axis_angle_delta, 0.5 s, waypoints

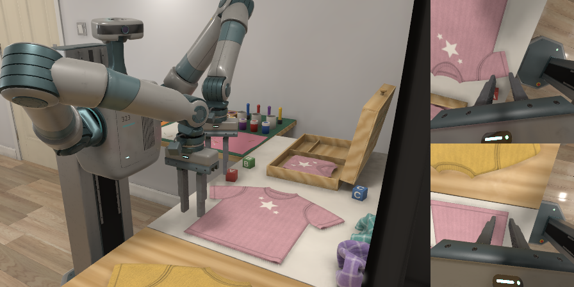R 483 -200 69, -1 0 -100, -100 -2 1, 38. L 408 44 70, 0 0 -100, -89 -46 0, 38. Base. Camera 980 -897 549, -49 80 -33, 85 52 -1

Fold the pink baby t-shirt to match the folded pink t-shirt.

right position: 0.2 0.1 -5.5; rotation: 0.01 -0.21 -0.98 1.1
left position: -0.1 0.1 -5.5; rotation: -0.03 0.02 1.00 4.3
